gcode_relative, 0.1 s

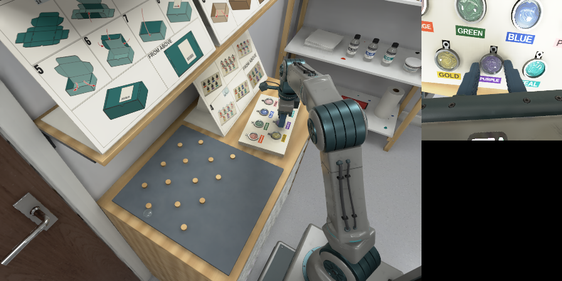R 414 -364 39, 0 0 -100, 38 -93 0, 37. Base. Camera 219 368 763, 38 -53 -76, -83 -56 -4

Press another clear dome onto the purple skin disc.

G91 G1 X0.0 Y0.0 Z0.0 A0.0 B0.0 C0.0 S42.0
